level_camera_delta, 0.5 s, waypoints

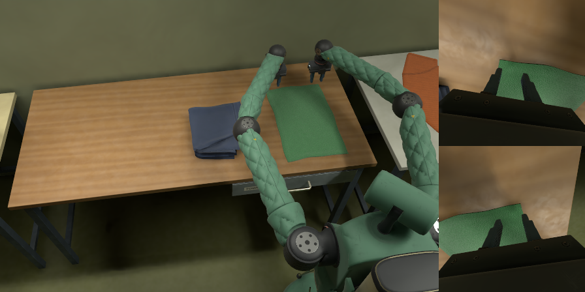R 497 1466 1551, 0 100 0, 99 0 14, 42. L 263 1467 1520, 0 100 0, 99 0 14, 42. Base. Camera 1656, -1 80 60, 100 2 0

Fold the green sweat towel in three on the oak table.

R496544509500501501500 L498543504 B500500500
